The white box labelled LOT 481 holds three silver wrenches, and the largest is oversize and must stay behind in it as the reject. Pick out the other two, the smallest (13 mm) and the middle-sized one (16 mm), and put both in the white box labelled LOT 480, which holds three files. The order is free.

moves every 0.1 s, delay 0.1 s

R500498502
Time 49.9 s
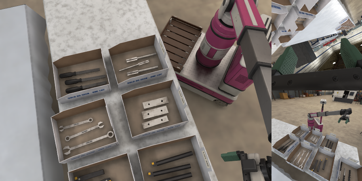C568 R571685253419558497479465409094e615666278

R494500505500501500500
R485504511499502499500
R473510519497505498500
R462515526494508497500
R458517528490510496500
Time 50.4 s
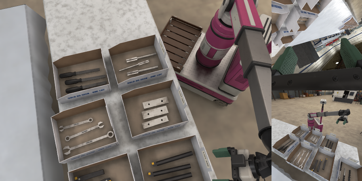C568 R560690259420560500472462412094e604669282

R459516527487511496500
R461515526486512496500
R462516525486512495500
R462516525486513495500
R463515525486513495500
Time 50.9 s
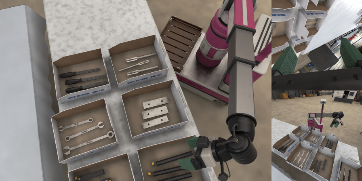C568 R539700272426567501450446432094e583675294

R463515525486513495500
R463515525487513495492
R464514524487513495500
R464514524487513495487
R464514525487514496500
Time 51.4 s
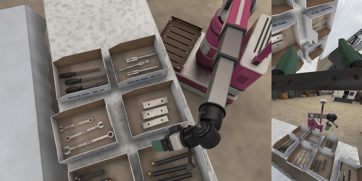C568 R519709284433575500431439461079e562680305

R464515524487514496494
R464515523487514495500
R464514524488514495493
R465514524488515495500
R466514523488515496494
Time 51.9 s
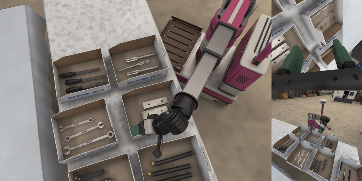C568 R499718295440580499420440496066e541686316

R465514523488514496500
R465514523489514495493
R465514523489515495500
R465514523489515496494
R466513523489515496500
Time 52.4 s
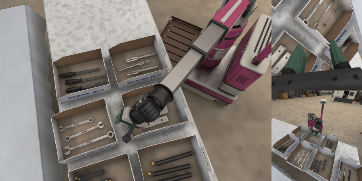C568 R480727307447585497419450530047e521692327

R466513522489515495493
R466513522489516495500
R466514522489516496494
R466514522489515496500
R466514523489515495496
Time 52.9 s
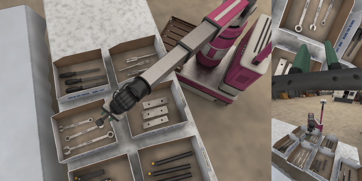C568 R461735317454588494428466561034e501697338

R467514522490516495500
R467514522490516495500
R467515521490516495500
R467516521490516495500
R466518522491516495500
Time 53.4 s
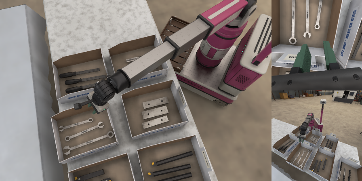C568 R443744328460591490447486584030e481704349

R466520523491515495500
R466524523492514495500
R467528522495511495500
R475526517498507496500
R486520510500504498500
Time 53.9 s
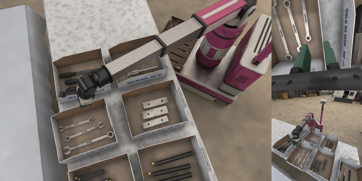C568 R426758338466593488467500594030e462716359

R495512504
hold
hold
R500498501
R500498501500500499500
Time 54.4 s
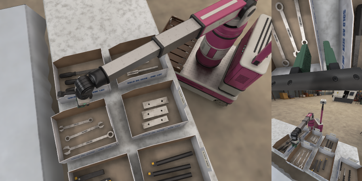C568 R425761339467594489468500595030e461719359

R500500501
R499508501500500500500
R498517502499500501497
R498522502
R499522501500500501500
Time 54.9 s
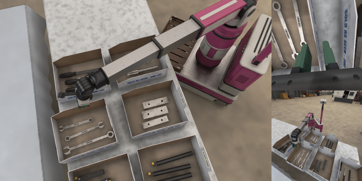C568 R424768339467594488468501595027e460725360

R500515500
R501508501
R501503501
R500500501
R500498501500500500473
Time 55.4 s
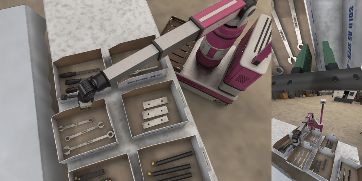C568 R424773339466593489468500595027e461730359

hold
hold
R500499501
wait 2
R506499501500503500500
R512499501500507500500
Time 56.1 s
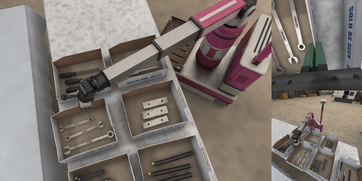C568 R425773339466593489469500595002e461730359

R518499502499509500500
R520499502499511500500
R522499501500512500500
R522499500500512500500
R522499500500511500500
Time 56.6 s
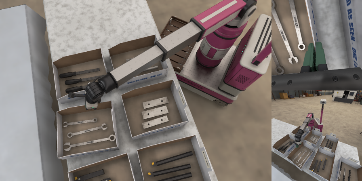C568 R435773340464593496488500599002e472730357

R521499499499511500500
R519499499499510500500
R515499499500508500526
R508499500500505500500
hold
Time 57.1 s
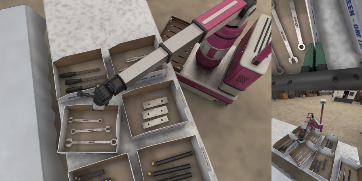C568 R444773339464593502504500600024e480730354

R500498501
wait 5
R500497501
R500497502
hold
R500498501
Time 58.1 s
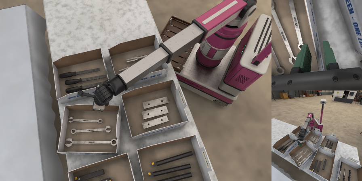C568 R443773339464593502504500600028e480729355

hold
R500497501
R500487501499500501500
R499475500498500502500
R498459500497500505500
R497448499497500508500
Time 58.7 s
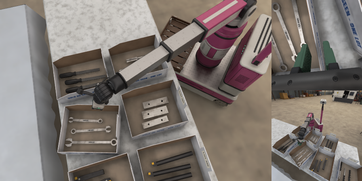C568 R443763339461592499504502600028e481721355

R496442498497501509500
R495441496497501509506
R491442494497501509500
R488445490497501509511
R480457482498501508500
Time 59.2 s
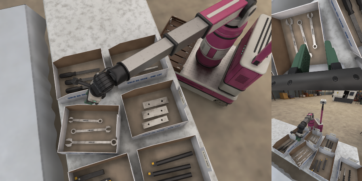C568 R439733336446584495505509600039e484698354

R472474474500500506506
R472505474502500504500
R478533480503500502503
R486549487503501501500
R492554493504501500500
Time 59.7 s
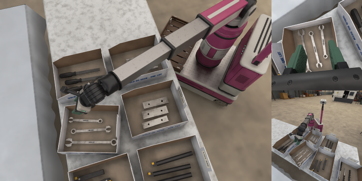C568 R428740324441581498505506600048e475705341

R497553497504500500500
R499549499503500500500
R500537500502500499500
R500523501
R500510501501500499500
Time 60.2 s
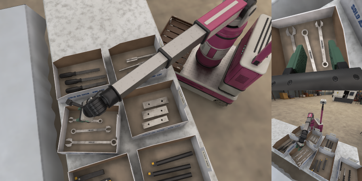C568 R427763323441581502505501600048e474726338

R500502501
hold
hold
R501509501
R501522500
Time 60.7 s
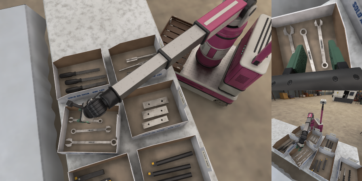C568 R427765323442581503505500600048e474728338

R501535500
R500542501
R500540501
R500535501
R501527501
